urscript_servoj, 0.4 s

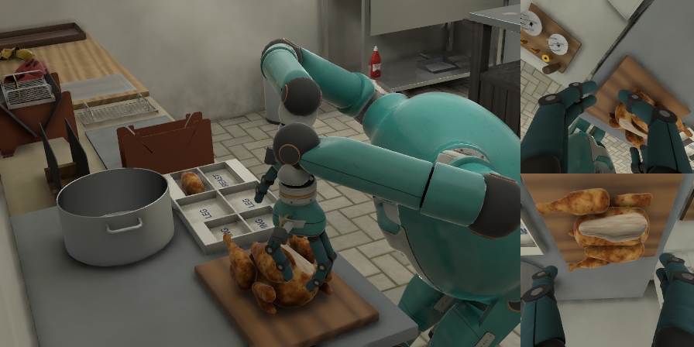R joints 152 20 -84 76 109 -85 -14, 443 178 190, 27 6 -96, -21 98 0, 126, tips 0 -81 142, 12 80 144, -12 79 144. L joints 139 100 -90 103 -68 103 -8, 450 381 179, 0 -1 -100, 75 -66 1, 30, tips 0 24 145, 12 -23 147, -12 -23 147. Torso joints 370. Base. Camera 683 1290 804, -17 -89 -42, -97 22 -6
servoj([2.6570, 0.3485, -1.4684, 1.3320, 1.8999, -1.4788, -0.2365]) # right
rq_move(0) # right
set_thumb([0.000, -0.081, 0.142]) # right
set_index([0.012, 0.080, 0.144]) # right
set_middle([-0.012, 0.079, 0.144]) # right
servoj([2.4276, 1.7484, -1.5683, 1.8030, -1.1845, 1.7898, -0.1329]) # left
rq_move(195) # left
set_thumb([0.000, 0.024, 0.145]) # left
set_index([0.012, -0.023, 0.147]) # left
set_middle([-0.012, -0.023, 0.147]) # left
set_torso([0.370])
set_base([0.000, 0.000, 0.0000])

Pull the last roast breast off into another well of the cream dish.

servoj([2.6480, 0.3124, -1.4688, 1.3029, 1.8776, -1.4584, -0.2282]) # right
set_index([0.012, 0.080, 0.143]) # right
set_middle([-0.012, 0.079, 0.143]) # right
servoj([2.4276, 1.7494, -1.5682, 1.8033, -1.1841, 1.7895, -0.1333]) # left
rq_move(194) # left
set_index([0.012, -0.023, 0.146]) # left
set_middle([-0.012, -0.023, 0.146]) # left
set_base([0.000, 0.000, 0.0001])
